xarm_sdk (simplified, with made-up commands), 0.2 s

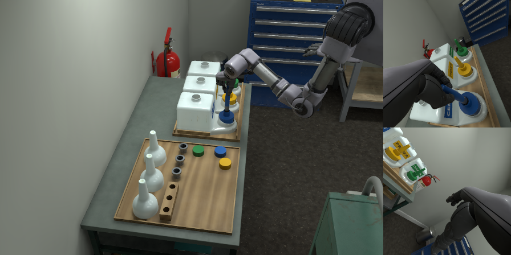R 309 -300 235, 56 -32 -77, 83 26 49, 96, tips 15 -12 123, 26 105 124, 5 106 125, -16 106 122, -40 102 103. L 497 203 233, 1 -1 -100, -82 57 -1, 11, tips 14 -31 125, 21 -58 126, 5 -56 125, -12 -43 56, -28 -40 51. Base. Camera -324 1445 1234, 50 -59 -63, -77 -63 -1
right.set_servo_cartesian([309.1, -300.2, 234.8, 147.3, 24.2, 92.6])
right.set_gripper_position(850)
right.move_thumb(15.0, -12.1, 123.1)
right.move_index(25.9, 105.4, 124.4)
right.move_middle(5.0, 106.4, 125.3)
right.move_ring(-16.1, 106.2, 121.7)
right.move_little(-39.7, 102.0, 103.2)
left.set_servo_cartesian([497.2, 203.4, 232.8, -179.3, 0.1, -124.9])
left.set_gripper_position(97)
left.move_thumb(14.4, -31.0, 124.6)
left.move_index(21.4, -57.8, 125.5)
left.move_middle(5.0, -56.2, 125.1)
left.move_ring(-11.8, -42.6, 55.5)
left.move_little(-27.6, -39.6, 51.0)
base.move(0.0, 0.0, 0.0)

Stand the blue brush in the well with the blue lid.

right.set_servo_cartesian([309.2, -300.1, 235.2, 147.3, 24.2, 92.6])
right.move_thumb(15.0, -12.0, 123.1)
right.move_ring(-16.1, 106.2, 121.8)
left.set_servo_cartesian([496.9, 203.8, 204.6, -179.2, 0.2, -124.9])
left.set_gripper_position(0)
left.move_thumb(16.5, -47.9, 119.6)
left.move_index(20.4, -48.0, 121.8)
left.move_middle(5.0, -49.2, 121.4)
left.move_ring(-11.6, -42.3, 55.9)
left.move_little(-27.2, -38.8, 51.6)
base.move(0.0, -0.2, 0.0)
